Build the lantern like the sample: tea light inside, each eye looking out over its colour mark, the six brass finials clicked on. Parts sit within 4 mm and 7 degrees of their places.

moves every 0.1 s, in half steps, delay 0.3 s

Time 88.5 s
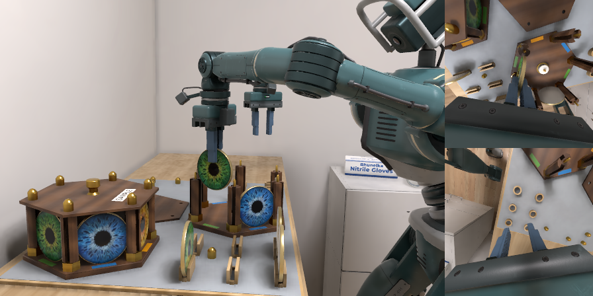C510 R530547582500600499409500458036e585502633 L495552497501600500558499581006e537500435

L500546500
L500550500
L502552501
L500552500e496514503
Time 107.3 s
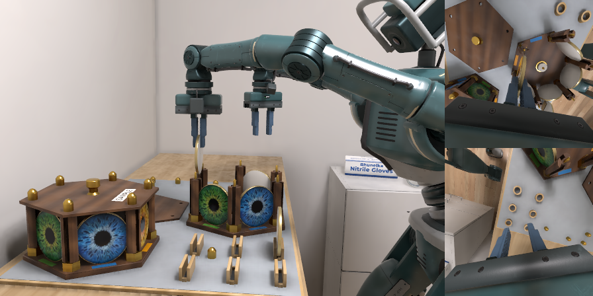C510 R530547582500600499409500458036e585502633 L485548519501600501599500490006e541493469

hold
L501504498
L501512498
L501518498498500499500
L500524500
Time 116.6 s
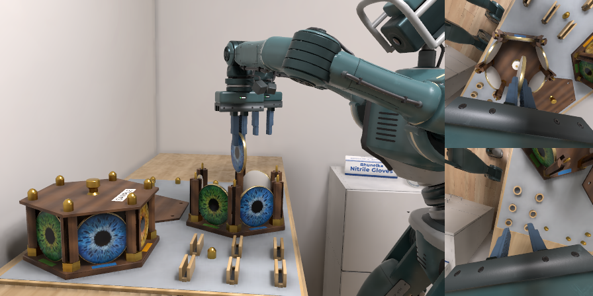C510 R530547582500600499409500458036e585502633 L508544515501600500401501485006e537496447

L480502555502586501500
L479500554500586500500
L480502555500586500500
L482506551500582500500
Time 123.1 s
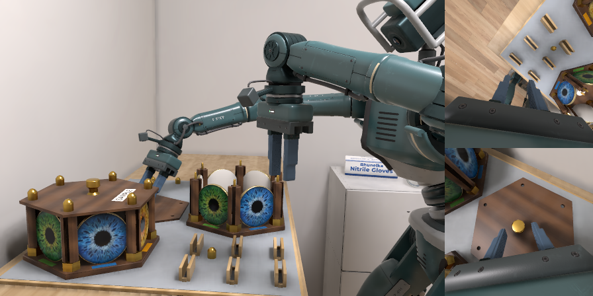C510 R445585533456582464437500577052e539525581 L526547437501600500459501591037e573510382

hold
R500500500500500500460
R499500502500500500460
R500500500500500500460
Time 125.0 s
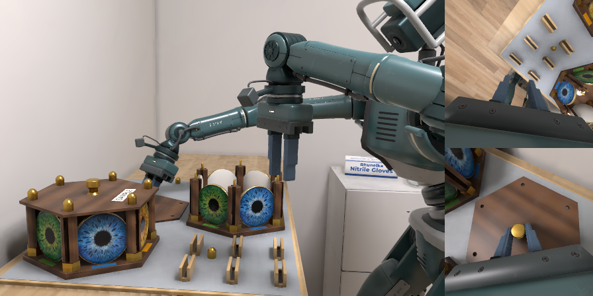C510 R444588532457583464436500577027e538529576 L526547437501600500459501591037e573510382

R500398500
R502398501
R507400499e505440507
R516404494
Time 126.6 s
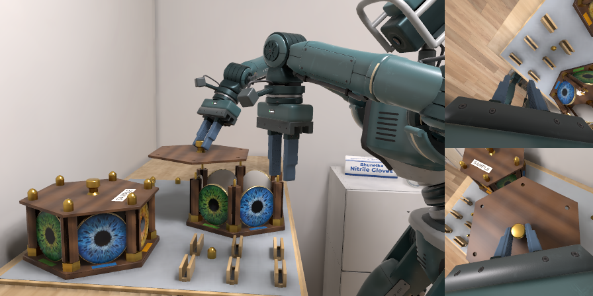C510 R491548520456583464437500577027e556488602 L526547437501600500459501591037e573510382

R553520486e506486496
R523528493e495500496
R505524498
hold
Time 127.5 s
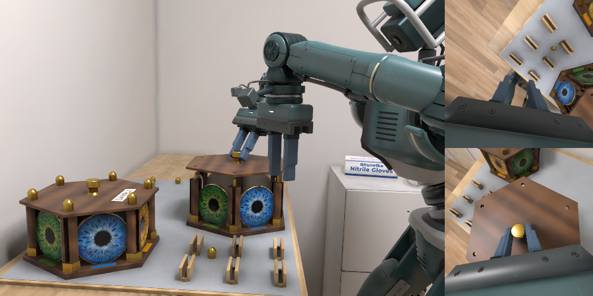C510 R509553515457583464436500577027e558484602 L526547437501600500459501591037e573510382

R501508503
R500508500
R500510500
R500510500
R502508501
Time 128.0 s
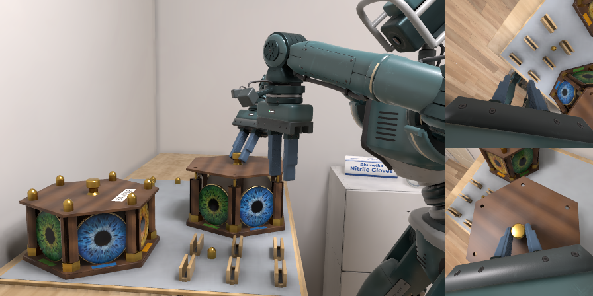C510 R509555516457583464436500577027e558484602 L526547437501600500459501591037e573510382

R502506501
R500508500
R500508500
R500508500
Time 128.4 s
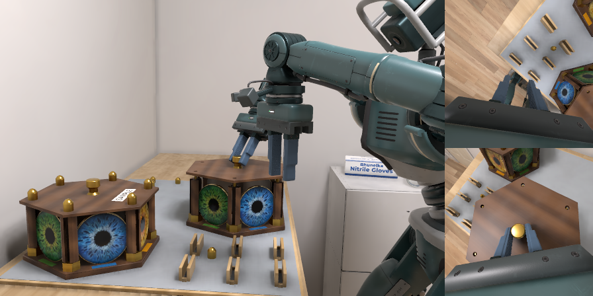C510 R509557516457583464436500577027e557485602 L526547437501600500459501591037e573510382

R501508498
R501508498
R500506500
hold
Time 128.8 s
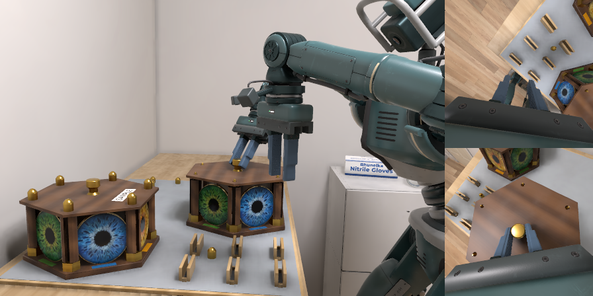C510 R509559516457583464436500577027e556486602 L526547437501600500459501591037e573510382

hold
R500502500500500500510 L490510506500506500500
R500500500500500500509 L479524512500510500500
R500486500 L462544524500518500500
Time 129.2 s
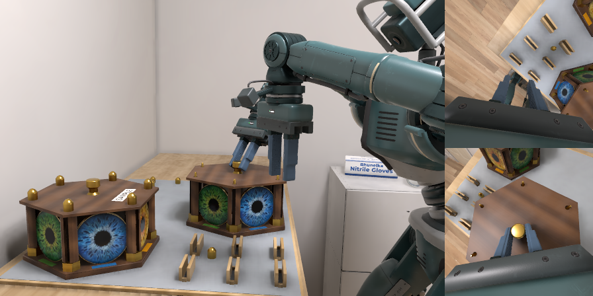C510 R509560516457583464436500577027e556487602 L526547437501600500459501591037e573510382

R499468502 L447556532500526500500
R500450504e522476506 L440566538500530500500
R503440512501500498500 L437570539502530501500
R514450540506500492500 L437570539502530501500e449516542
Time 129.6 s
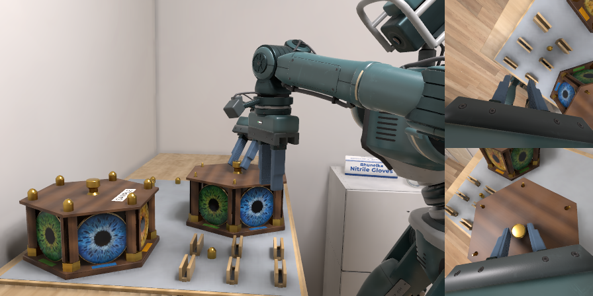C510 R509557516457583464436500577036e557486602 L518555442501600500471501596037e566511386

R524468569511500486500 L436570540501532503500
R530486590516500481500 L437566539499530502500
R533494598517498479500 L442562534500528500500
R535496603518498477500 L456550528500522500500
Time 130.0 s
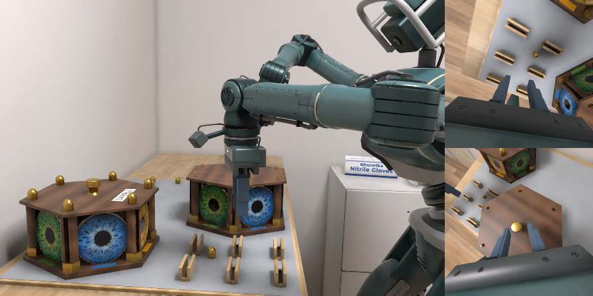C510 R511547524461586468437500577036e564482608 L505570450501600500493500600037e555515395

R534498605519500478500 L471534519501514503500
R532498604518502480500e545512540 L485514508501506503500
R533498602518500480500e545510535
R535496603517500479500
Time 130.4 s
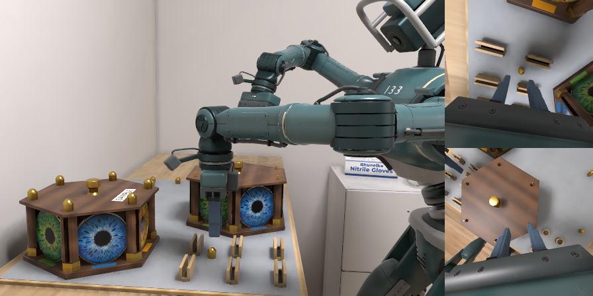C510 R517545542474594477436501577036e571485617 L496580455501600500509500600037e549519403

R534496605518500477500
R533498602519502478500
R530500594518500482500
R521510568513500486500
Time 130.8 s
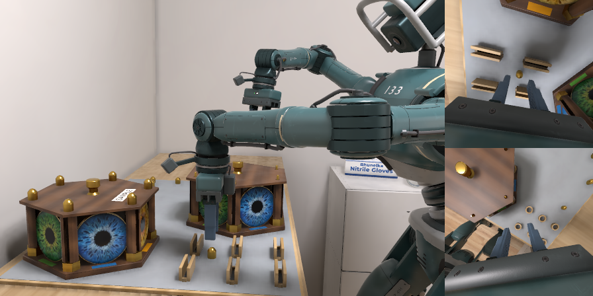C510 R525544567489599490436501577036e583490627 L494581456500600500510500599037e548520404

R510518538e510508507
R504516515
R500506504503500499500
hold
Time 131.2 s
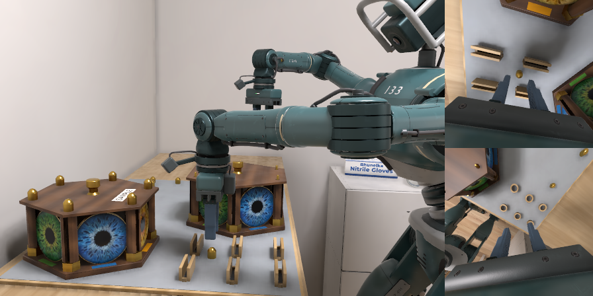C510 R530546581499600498436501577036e587493631 L494581456500600500510500599037e548520404

hold
L501512503
L501526503
L501538503
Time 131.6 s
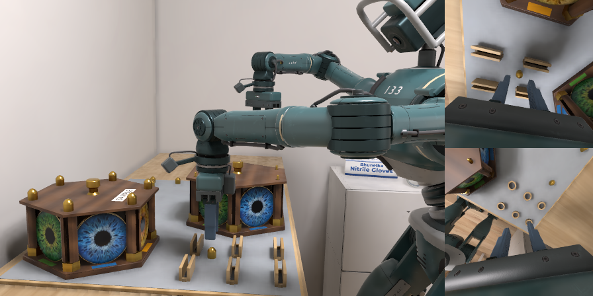C510 R530547582500600500436500577036e588493631 L494581456500600500510500599037e548520404

L500542500500502500500
L502540501
L500532500500500500500
L500516500
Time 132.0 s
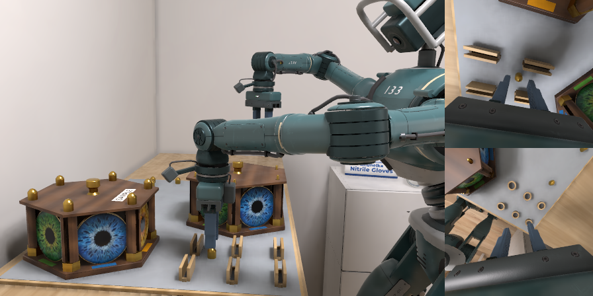C510 R530547582500600500436500577036e588493631 L494587456500600500510500599037e547522404

hold
L500500500
L500500500500500500464
hold
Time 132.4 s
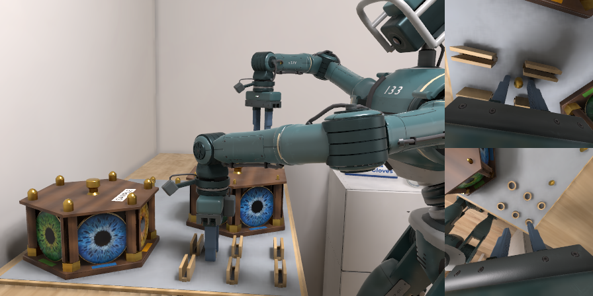C510 R530547582500600500436500577036e588493631 L495592456501600500511500599037e547525405

hold
hold
hold
hold
hold
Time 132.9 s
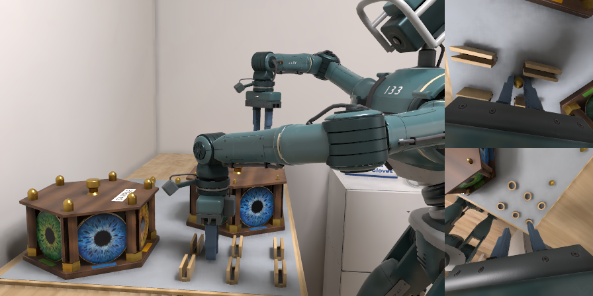C510 R530547582500600500436500577036e588493631 L495592456501600500511500599018e547525405

hold
L500486500
L500468500
L502442505
L506424516
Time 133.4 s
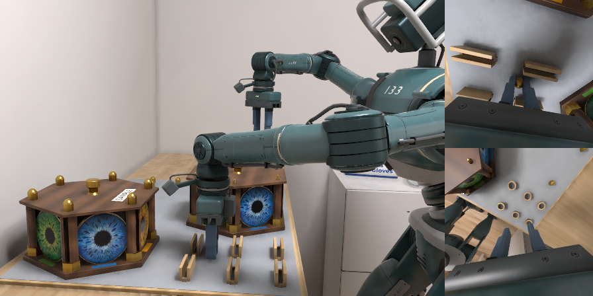C510 R530547582500600500436500577036e588493631 L495592456501600500511500599017e547525405

L511414532e491460514
L519420549e487458523
L524430560
L528436571
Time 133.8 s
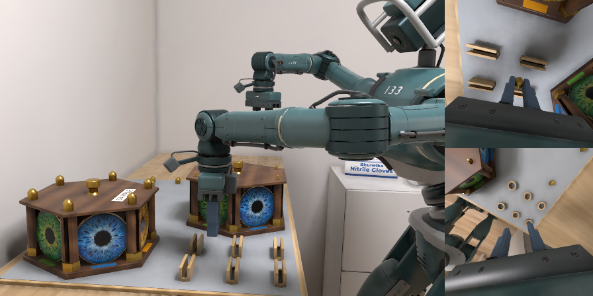C510 R530547582500600500436500577036e588493631 L496576460500600500511500599017e547518405

L528442576
L530446576
L528450576
L524460565
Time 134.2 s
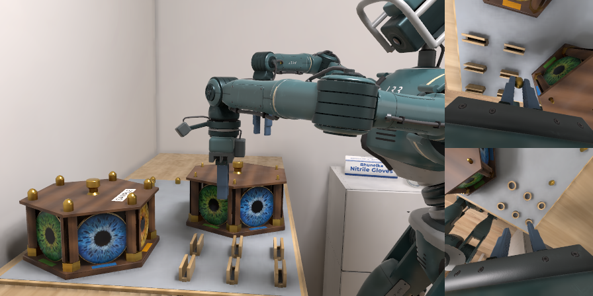C510 R530547582500600500436500577036e588493631 L501564472500600500511500599017e544513410

L515490543
L507516519
L503520504
L500508500
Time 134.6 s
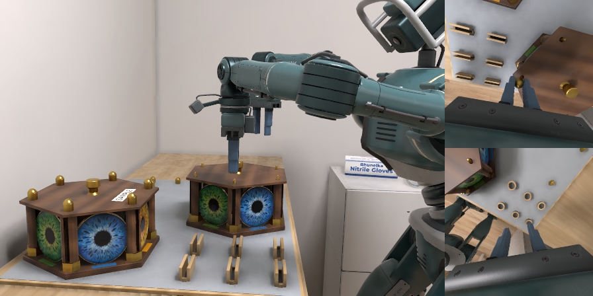C510 R530547582500600500436500577036e588493631 L506555488500600500511500599017e539507421

hold
hold
L500502500
L500506500
L500510500
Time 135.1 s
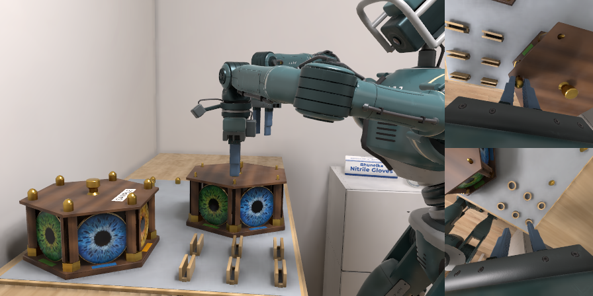C510 R530547582500600500436500577036e588493631 L506557488501600500511500599017e539509422

L498510499
L498510499
L500510500
L500510500
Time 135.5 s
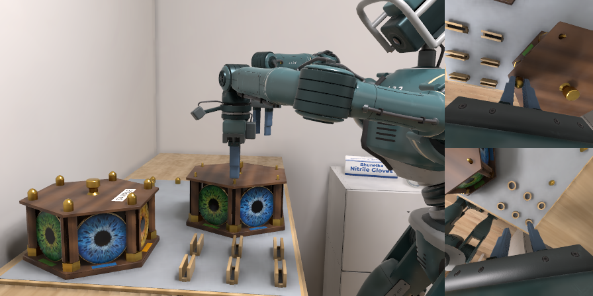C510 R530547582500600500436500577036e588493631 L506559488501600500511500599017e539509421

hold
hold
hold
L500502500500498500500
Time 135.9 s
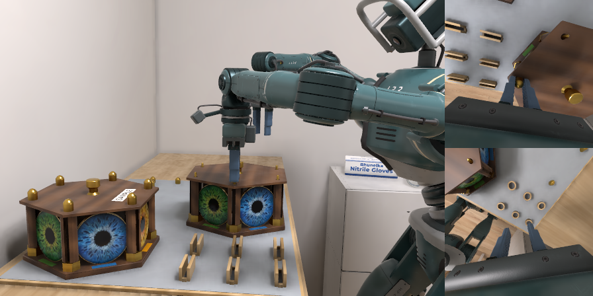C510 R530547582500600500436500577036e588493631 L506561488501600500511500599017e539510421

L500506500
L502510501
L500510500
L500514500
L500518500
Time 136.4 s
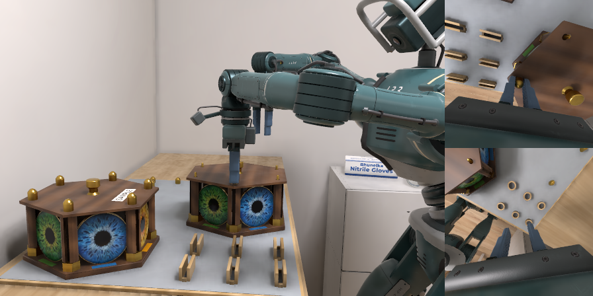C510 R530547582500600500436500577036e588493631 L506561488501600500510500600017e539511421

L500522500
L500526500
L500528500
L500502500
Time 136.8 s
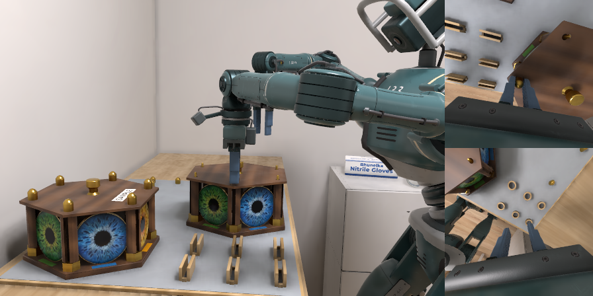C510 R530547582499600500436500577036e588493631 L506562488500600500510500600017e539511421

hold
L498498499500500500500
L500498500
hold
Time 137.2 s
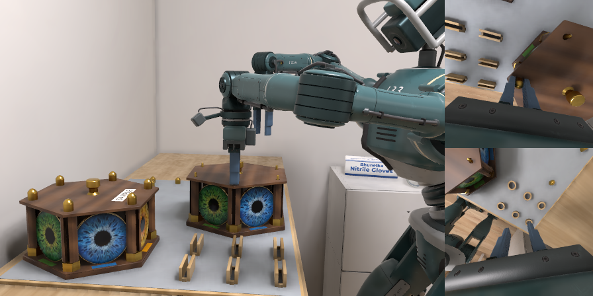C510 R530547582500600500436500577036e588494631 L506562488501600500510500600017e539511421

hold
L500496500
hold
L500496500
hold
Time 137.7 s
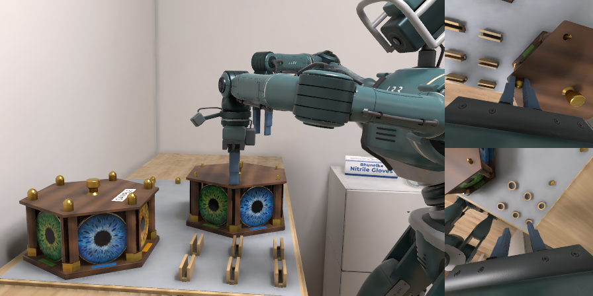C510 R530547582500600500436500577036e588493631 L506562488501600500510500600017e539511421

hold
hold
R488512506500498500500 L500500500
R474524512500494500500 L500502500500500500510
R456542519500490500500 L500504500
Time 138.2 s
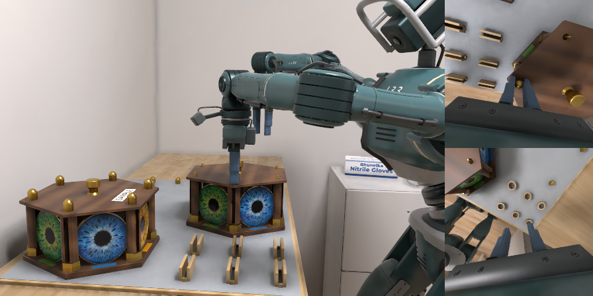C510 R530547582500600500436500577036e588493631 L506562488500600500510500600017e539511421

R441558525500488500500 L500500500
R432566532500486500500e456530490 L500484500
R428570534500484500500e455542492 L501464498500500500509
R429570532499486502500e454532485 L504446491
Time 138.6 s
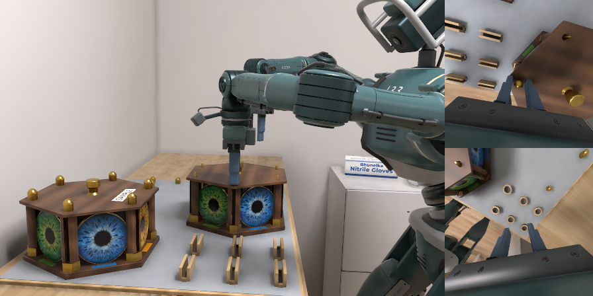C510 R521555586500600500431500573036e582495630 L506562488500600500510500600027e539511421

R427570532499486502500e452528479 L509438476
R430566531501484503500e450526474 L521454443
R432562530501486503500 L532476411
R448548521501490503500 L539492395
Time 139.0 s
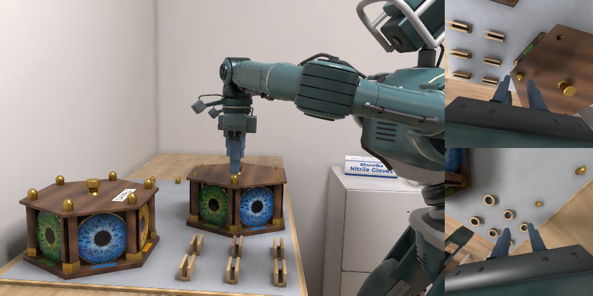C510 R507568592500600499425500566036e575501628 L507553487500600500510500600036e540508421

R466530515500492500500 L539494397
R483514507500496500500 L540494397
L539494395
L539494397e576508430
